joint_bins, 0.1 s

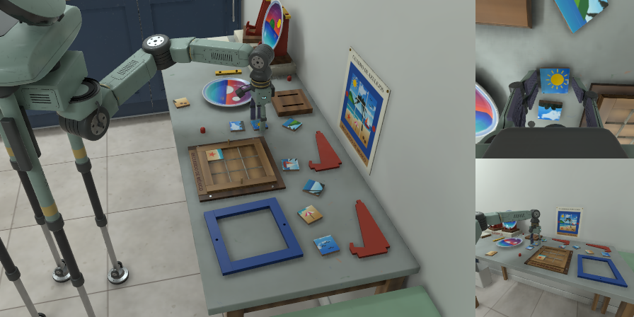R joints -67 100 87 85 80 94 143, 746 235 24, 0 0 -100, 33 -95 0, 63. Torso joints 591. Base. Camera 769 -1087 959, -6 76 -64, 100 7 0

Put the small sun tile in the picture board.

128 128 128 128 128 128 128 89 128 128 128 128
